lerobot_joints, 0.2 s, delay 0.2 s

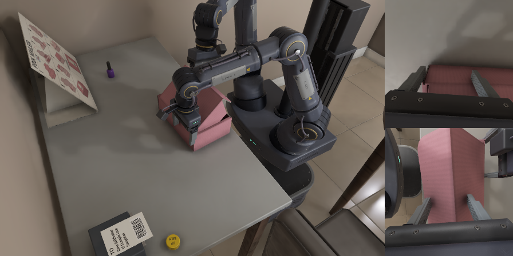R joints -66 8 -33 95 -9 76 -64, 374 -61 167, 16 19 -97, 98 11 19, 70. L joints -55 43 -51 74 18 78 14, 501 44 73, 1 -8 -100, 11 -99 8, 90. Torso joints 264. Base. Camera 785 627 800, -32 -59 -74, -88 47 1
{"right_j1.pos": -66.2, "right_j2.pos": 7.6, "right_j3.pos": -33.0, "right_j4.pos": 94.9, "right_j5.pos": -8.8, "right_j6.pos": 75.8, "right_j7.pos": -63.6, "right_grip.pos": 63, "left_j1.pos": -54.8, "left_j2.pos": 43.3, "left_j3.pos": -51.5, "left_j4.pos": 74.4, "left_j5.pos": 17.8, "left_j6.pos": 78.4, "left_j7.pos": 13.7, "left_grip.pos": 82, "t1.pos": 264.0, "forward.pos": 0.0, "left.pos": 0.0, "turn_left.pos": 0.0}

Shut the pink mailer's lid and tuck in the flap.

{"right_j1.pos": -65.0, "right_j2.pos": 7.7, "right_j3.pos": -33.2, "right_j4.pos": 100.7, "right_j5.pos": -10.8, "right_j6.pos": 65.9, "right_j7.pos": -64.0, "right_grip.pos": 63, "left_j1.pos": -54.8, "left_j2.pos": 43.4, "left_j3.pos": -51.4, "left_j4.pos": 74.3, "left_j5.pos": 17.8, "left_j6.pos": 78.4, "left_j7.pos": 13.8, "left_grip.pos": 82, "t1.pos": 263.8, "forward.pos": -0.1, "left.pos": 0.0, "turn_left.pos": 0.0}
